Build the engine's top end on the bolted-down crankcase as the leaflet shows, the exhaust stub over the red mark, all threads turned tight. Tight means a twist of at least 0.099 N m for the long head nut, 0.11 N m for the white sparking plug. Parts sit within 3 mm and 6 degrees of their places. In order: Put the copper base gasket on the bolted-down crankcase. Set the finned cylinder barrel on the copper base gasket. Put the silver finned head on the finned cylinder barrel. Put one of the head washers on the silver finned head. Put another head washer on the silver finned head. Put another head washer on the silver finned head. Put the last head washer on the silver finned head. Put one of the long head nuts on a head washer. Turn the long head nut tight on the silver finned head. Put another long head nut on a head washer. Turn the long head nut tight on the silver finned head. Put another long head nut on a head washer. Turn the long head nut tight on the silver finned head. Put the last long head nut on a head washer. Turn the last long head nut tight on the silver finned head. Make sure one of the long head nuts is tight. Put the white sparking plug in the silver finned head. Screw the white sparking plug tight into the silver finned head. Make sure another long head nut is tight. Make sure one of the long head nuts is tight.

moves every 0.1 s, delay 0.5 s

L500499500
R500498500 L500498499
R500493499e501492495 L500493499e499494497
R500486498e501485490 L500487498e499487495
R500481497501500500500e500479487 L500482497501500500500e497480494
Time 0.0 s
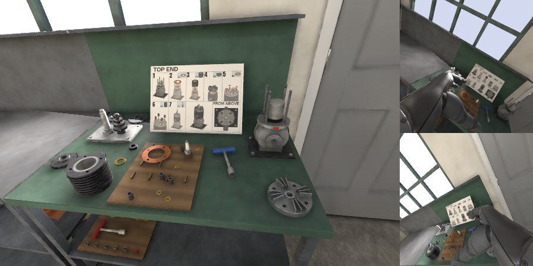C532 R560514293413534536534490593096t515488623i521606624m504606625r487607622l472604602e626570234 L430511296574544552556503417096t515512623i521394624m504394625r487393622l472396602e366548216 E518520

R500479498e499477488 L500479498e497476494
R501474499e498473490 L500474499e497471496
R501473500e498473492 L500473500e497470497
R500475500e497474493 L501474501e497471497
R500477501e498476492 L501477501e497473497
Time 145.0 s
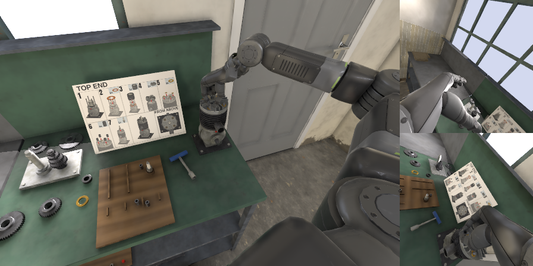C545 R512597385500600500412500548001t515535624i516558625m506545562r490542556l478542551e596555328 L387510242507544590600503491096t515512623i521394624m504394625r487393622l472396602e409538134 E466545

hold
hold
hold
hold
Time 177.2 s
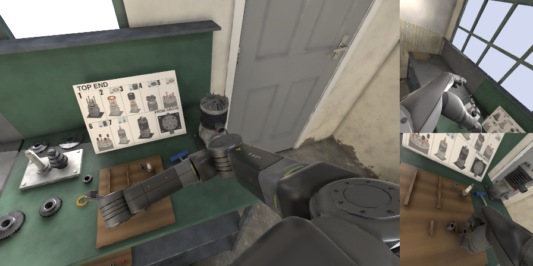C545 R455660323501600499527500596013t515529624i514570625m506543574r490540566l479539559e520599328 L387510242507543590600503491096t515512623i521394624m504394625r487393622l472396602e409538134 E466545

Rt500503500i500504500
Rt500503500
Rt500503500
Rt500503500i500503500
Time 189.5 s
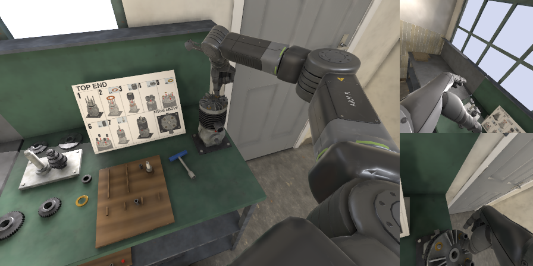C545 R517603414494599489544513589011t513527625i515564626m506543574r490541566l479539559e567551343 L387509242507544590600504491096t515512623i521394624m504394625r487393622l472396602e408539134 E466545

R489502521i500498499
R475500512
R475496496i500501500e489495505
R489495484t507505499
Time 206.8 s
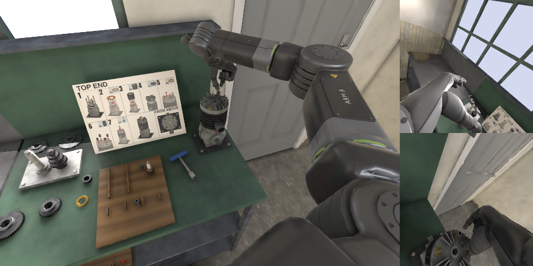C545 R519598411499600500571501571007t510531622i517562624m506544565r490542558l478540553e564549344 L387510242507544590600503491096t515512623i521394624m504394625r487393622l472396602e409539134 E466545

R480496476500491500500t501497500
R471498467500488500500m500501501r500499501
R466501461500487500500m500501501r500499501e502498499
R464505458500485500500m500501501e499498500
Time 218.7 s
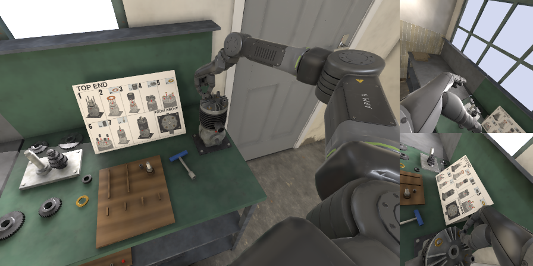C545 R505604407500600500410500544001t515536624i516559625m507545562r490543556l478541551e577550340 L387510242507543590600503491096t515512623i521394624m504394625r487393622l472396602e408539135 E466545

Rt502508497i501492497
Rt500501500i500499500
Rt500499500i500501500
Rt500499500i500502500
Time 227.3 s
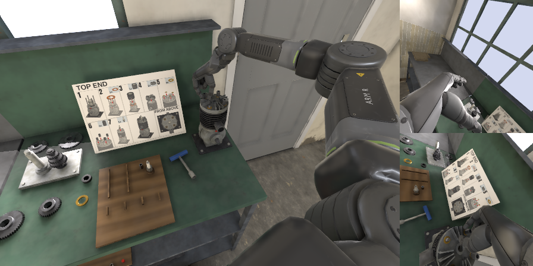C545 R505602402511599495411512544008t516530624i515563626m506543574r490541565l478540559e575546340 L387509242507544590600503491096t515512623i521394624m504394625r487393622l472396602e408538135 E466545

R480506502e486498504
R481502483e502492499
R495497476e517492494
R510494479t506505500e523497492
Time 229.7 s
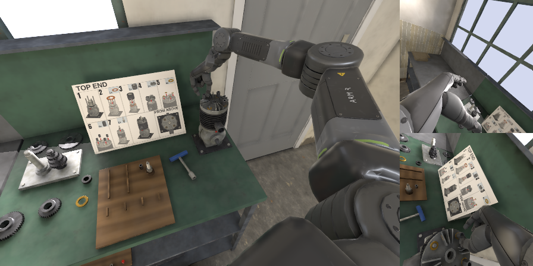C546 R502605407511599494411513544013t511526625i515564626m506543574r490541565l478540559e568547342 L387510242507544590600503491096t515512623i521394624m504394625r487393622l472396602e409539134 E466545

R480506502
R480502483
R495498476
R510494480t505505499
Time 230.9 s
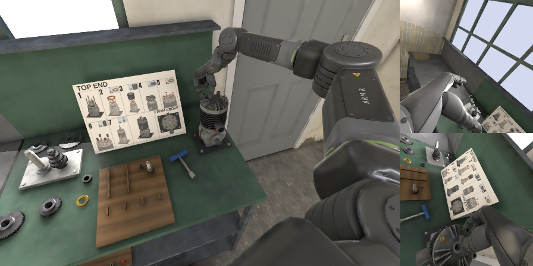C545 R507603406511599494411512543009t515531624i516566626m506543574r490541566l478540559e573547342 L387509242507543590600503491096t515512623i521394624m504394625r487393622l472396602e408539135 E466545

R520494498
R520497517t502500500
R505501524t500499500
R491506521t499499500
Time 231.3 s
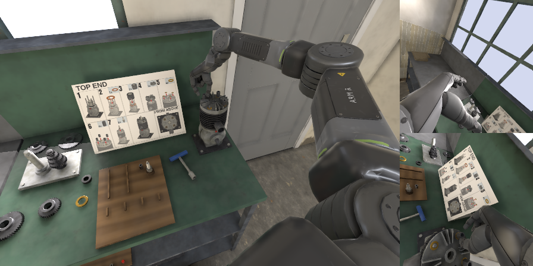C546 R502605407512599494411513544013t510526624i515564626m506543574r490541566l478540559e568547342 L387510242507544590600503491096t515512623i521394624m504394625r487393622l472396602e408539134 E466545

R479506502
R480502483
R495498474
R511493477t505506500
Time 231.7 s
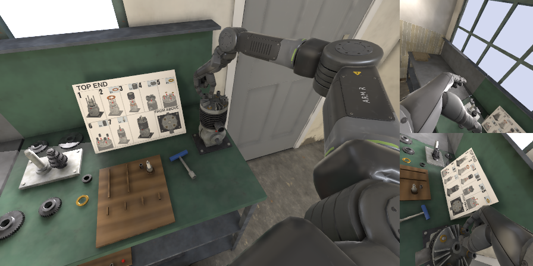C545 R507602406511599495411512544010t516531624i516568626m506543574r490541566l478540559e573546342 L387509242507543590600503491096t515512623i521394624m504394625r487393622l472396602e408539135 E466545

R524494497e518496493
R525498519t502500500
R506501529
R488505532i498500500
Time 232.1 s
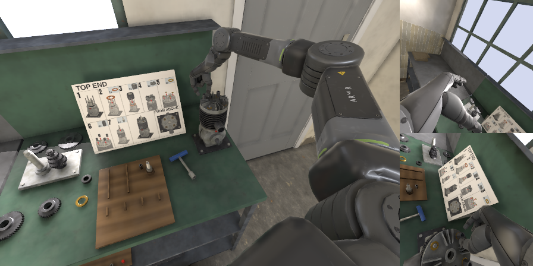C546 R502605407512599494411513544014t511525625i515564626m506543574r490541566l478540559e568547342 L387509242507544590600503491096t515512623i521394624m504394625r487393622l472396602e408539134 E466545

R480506516i497500499
R475506486i499499499
R493497472t501501500i499500500
R513493472t508505500e529494490
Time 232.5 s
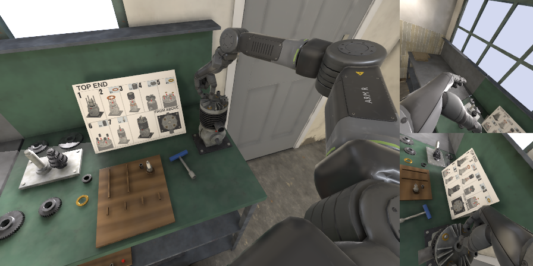C545 R507603404511599494410512543008t515531625i518564626m506543574r490541566l478540559e574546341 L387509242507543590600503491096t515512623i521394624m504394625r487393622l472396602e408539135 E466545

R524492492t511506500e521496492
R524496516
R506503528t500499500
R489507531i499497499
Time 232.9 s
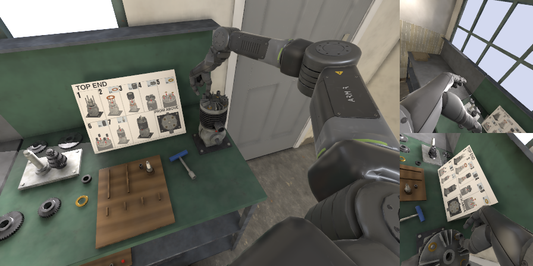C546 R501605408511599494411513544012t508526624i516563625m506543574r490541566l478540559e567546342 L387509242507544590600503491096t515512623i521394624m504394625r487393622l472396602e408538133 E466545

R478508511i498495499
R474504485i499499499
R487499479502498502500
R500496486502494506500t508505500
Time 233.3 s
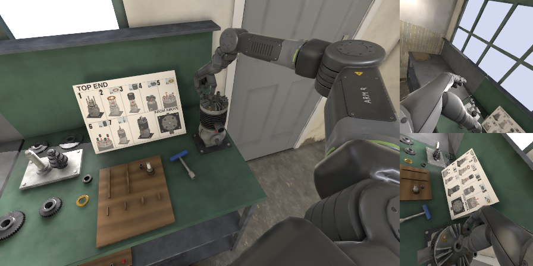C545 R507603405511599494410512543009t517531624i517566626m506543574r490541566l478540559e574546342 L387510242507543590600503491096t515512623i521394624m504394625r487393622l472396602e409539135 E466545

R508495493503492508500t515506501
R511494498503492508500t515507500
R509496502502490506500t508506499i500500501
R505499503500487503500t501501500e496503501
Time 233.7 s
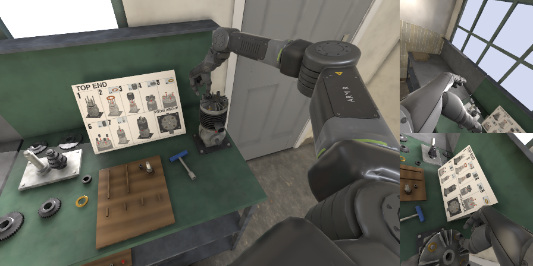C546 R501605408511599494411513544012t508526624i515563625m506543574r490541566l478540559e567547342 L387510242507544590600503491096t515512623i521394624m504394625r487393622l472396602e408539133 E466545

R501501503500485501500t497498500e489501504
R499500502500485500500t496498500
R499500500500490499500t497499500
R499499499500496500500
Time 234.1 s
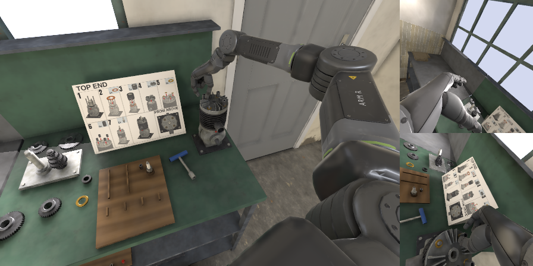C545 R503603406502600499407503536008t517530625i515563625m506544574r490541566l478540559e574549341 L387510242507543590600503491096t515512623i521394624m504394625r487393622l472396602e408539135 E466545

R500499499500499500500
hold
hold
hold
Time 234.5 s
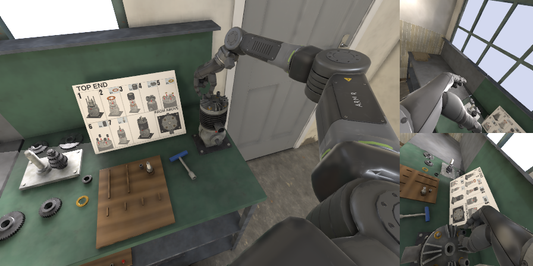C545 R505604407500600500401500516008t517530624i515563626m506543574r490541566l478540559e571550342 L387510242507544590600503491096t515512623i521394624m504394625r487393622l472396602e408539134 E466545

R499504501t499502500i500497500
R499508500t500504499i501495498
R500507500t501512497i502486496m500500498r500500498l501500498
Rt500501500i499500500m500500501r500500501l501499500
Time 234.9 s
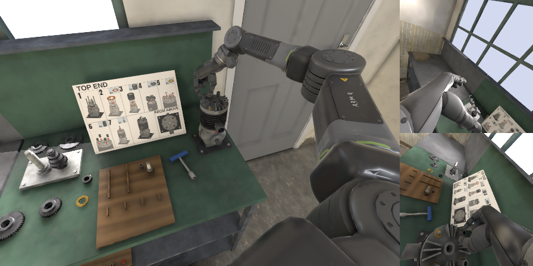C545 R505603407500600500401500512008t515530624i515563626m506543574r490541566l478540559e570551342 L387510242507544590600503491096t515512623i521394624m504394625r487393622l472396602e408539134 E466545

Rt500504499i500497499m500500499r500500501
Rt501512496i502488496m500500497r500500498l500500499
Rt501517494i503483493l500500497
Rt501514495i503485494m500500497
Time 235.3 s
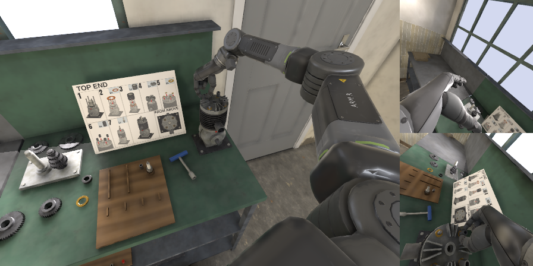C545 R504605407500600500401500512004t515533624i516559625m506543574r490541565l478540559e570551342 L387510242507544590600503491096t515512623i521394624m504394625r487393622l472396602e409539134 E466545

Rt501517494i503482493m500500497r499500497l501500497
Rt503530486i506471485m500500497
R500499500500501500500t505537481i508464479m500500497r500500497l501501498
R500499500500507500500t504537480i508464478m500500497r500501497l500501498
R500499500500514500500t504537480m500500497l500500498
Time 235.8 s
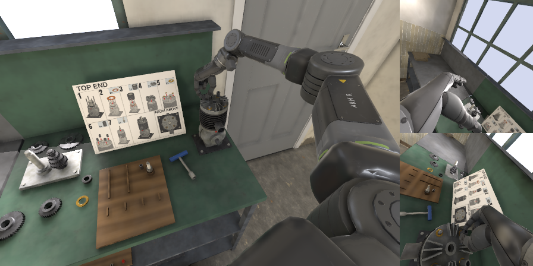C545 R505606407500600500401500513001t516535623i516558625m506544571r491541564l479539557e570552343 L387510242507544590600503491096t515512623i521394624m504394625r487393622l472396602e409539134 E466545

R500499500500518500500m500500497r500501497l500501498
R500500500500519500500
R500500501500520500500m500501498r500501498l500501499
R500500501500520500500e508489496
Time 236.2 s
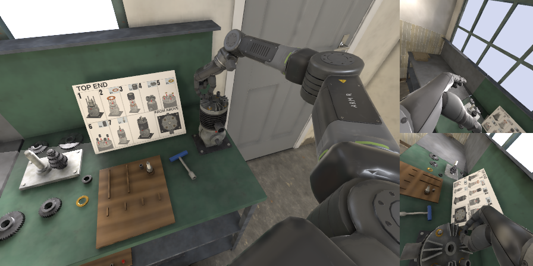C545 R505606407500600500401500513000t516536623i516557624m506544568r490540560l479539554e570552342 L387510242507544590600503491096t515512623i521394624m504394625r487393622l472396602e409539134 E466545

R500499501500519500500
R500499501500519500500t510537480r499501499l500501499
R500499502500518500500
R501499502500517500500
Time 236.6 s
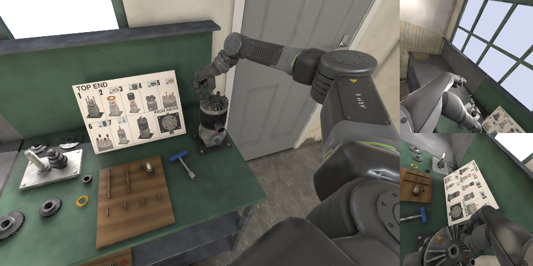C545 R505606407500600500406500535000t513536623i516557624m507544564r490542557l479541552e575550341 L387510242507544590600503491096t515512623i521394624m504394625r487393622l472396602e408539134 E466545

R501499501500512500500t514537480i507466479
hold
Rt516537479
hold
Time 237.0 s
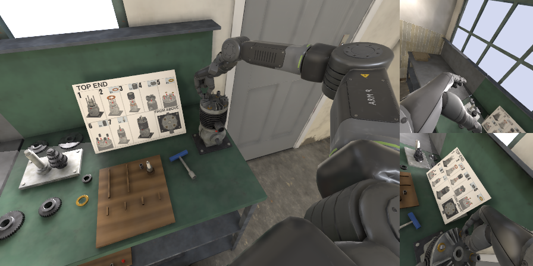C545 R505605407500600499420500560000t509536623i517556624m507545563r490542556l478541551e579546339 L387509242507544590600503491096t515512623i521394624m504394625r487393622l472396602e408539135 E466545

hold
Rt509520493i503482492
Rt500499500i500499500
Ri500501500
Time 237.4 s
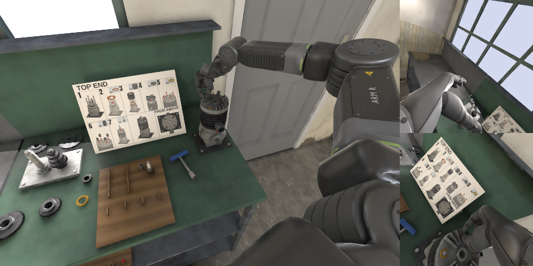C545 R504605406499600500431500572000t508536623i517555624m507545563r489543556l478542550e579544338 L387509242507544590600503491096t515512623i521394624m504394625r487393622l472396602e409539135 E466545

Rt501499500i501501500
Rt501499500i500501500
Rt500498500i500501500
Ri500501499
Ri500500499
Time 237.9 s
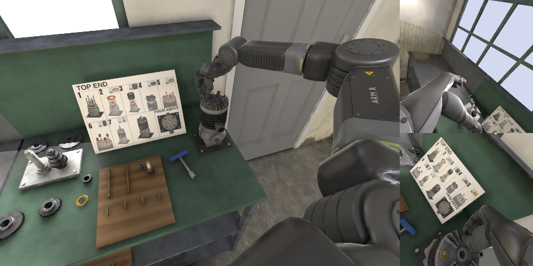C545 R504605406499600500431500572000t507535623i516556624m507545563r489543556l478542550e579544338 L387509242507544590600503491096t515512623i521394624m504394625r487393622l472396602e409539135 E466545

hold
hold
R500491500t507498502i498503501m500499508r501498507l501498506
R500484500500498499500i498504501
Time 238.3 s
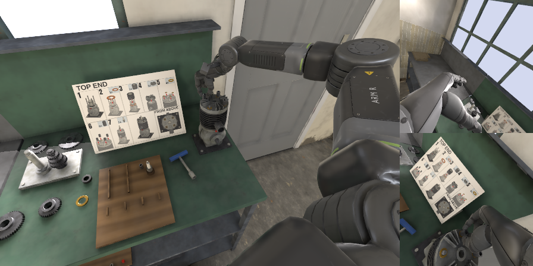C545 R505605407500600500431500572004t508533623i517559625m507545563r489543556l478542550e579544338 L387509242507544590600503491096t515512623i521394624m504394625r487393622l472396602e408539134 E466545

R500486500500485499500t506499501i498503501
R499494501500471500500e495515504
R499499501500461500500i500499500m500500502r500500502l500500502e488523508
R500501501500455500500
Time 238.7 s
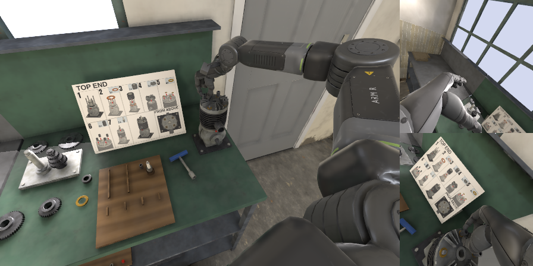C545 R505605407500600499431500572006t508532623i517560624m507545563r490543556l478542551e579544338 L387509242507544590600503491096t515512623i521394624m504394625r487393622l472396602e408539134 E466545

R499503501500463501500m500500502r499500502l500500502
R499506500500480501500m499500502r500500502
R499507500
Rl500499501
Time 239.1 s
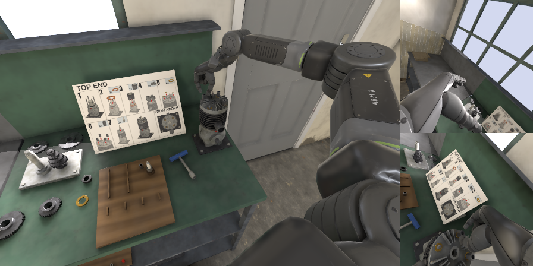C545 R505600407501600500418501557009t515531625i515564626m507544571r490541563l479540556e578546339 L387509242507543590600503491096t515512623i521394624m504394625r487393622l472396602e408539135 E466545

Rm500500501
hold
hold
R500504500t500502500i500497500
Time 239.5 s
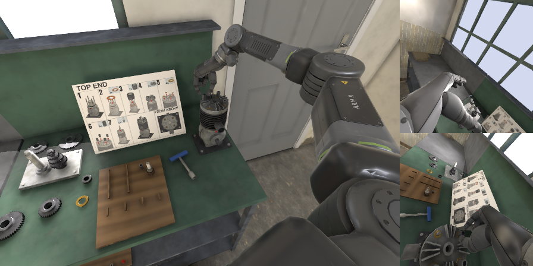C545 R505603406500600500401500512008t515531624i515563626m506544573r490541565l479540559e571552342 L387510242507544590600503491096t515512623i521394624m504394625r487393622l472396602e409539134 E466545

R500508500t500508498i501492498m500500499r500500499l501500499
R500507500t500502500i500498500m500501500r500499500l501500500
Rt500508498i501492498m500500499r500500499l500500499
Rt501513496i502487496m500500497r499500497l500500497
Rl501500497
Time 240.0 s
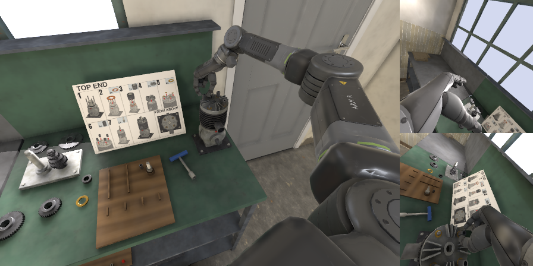C545 R504603407500600500401500512008t515531624i515563626m506543574r491541566l478539560e570553343 L387510242507544590600503491096t515512623i521394624m504394625r487393622l472396602e408539134 E466545

Rt501509497i502491497m500500497r500500497l501501497
Rt501518494i503483493m500500497r500500497l501501498
Rt503531486i506470485m500500497l500500498
Rt505539479i508463478m500500497r500500497l500500498
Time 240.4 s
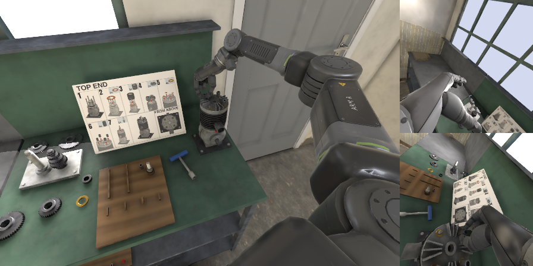C545 R505605407500600500401500512004t515533624i516560625m506544574r491540566l479539559e570554342 L387510242507544590600503491096t515512623i521394624m504394625r487393622l472396602e408539134 E466545

Rm500500497l500500498
R500500500500504500500t505539478i508463477m500500497r500501497l500501498
R499500500500510500500m500500497
R499500500500516500500m500500497l500501499
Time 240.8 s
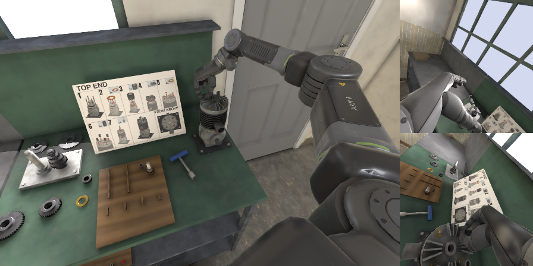C545 R505605407500600500401500512001t516535624i516558625m506544570r490540562l479539556e570554342 L387510242507544590600503491096t515512623i521394624m504394625r487393622l472396602e408539134 E466545

R499500500500518500500
R499500501500518500500t506538479m500501498r500501499l500501499
R500500501500518500500e510493497
R500500501500518500500
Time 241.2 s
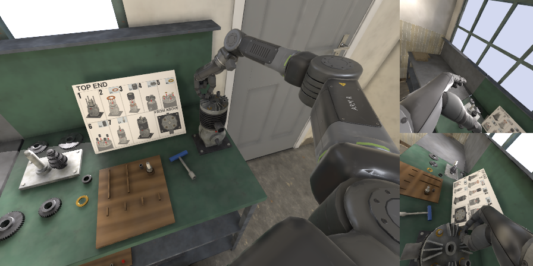C545 R505605407500600500401500514000t516536624i516557625m506544566r490541558l479540553e571554342 L387510242507544590600503491096t515512623i521394624m504394625r487393622l472396602e408539134 E466545

R500500501500518500500t510538479r499501499
R500499502500515500500
hold
Rt513538479
